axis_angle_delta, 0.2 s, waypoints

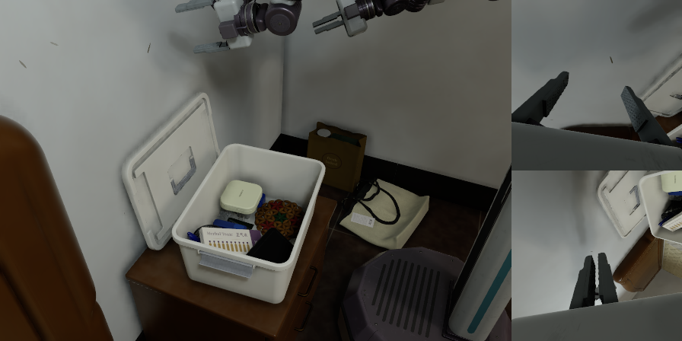R 521 -149 551, 81 47 -35, -54 35 -77, 8. L 717 158 638, 95 13 -27, -25 -16 -95, 93. Camera 161 1020 1072, 32 -69 -65, -91 -41 0

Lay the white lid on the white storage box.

right position: -0.1 -0.5 0.3; rotation: -0.16 -0.70 0.70 7.9; gripper: 0.0
left position: 2.2 -1.4 1.0; rotation: 0.54 -0.50 -0.68 7.4
